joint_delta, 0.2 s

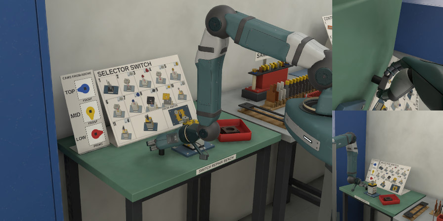R joints 42 66 115 -67 -71, 456 -396 39, 10 -86 -50, 99 12 0, 44, tips 15 16 125, 24 77 126, 7 73 125. Torso joints 778. Base. Camera 698 1120 757, -16 -92 -36, -99 17 0

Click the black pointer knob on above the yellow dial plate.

R502485499540532484t500505499i500496499m500499500 B500500500
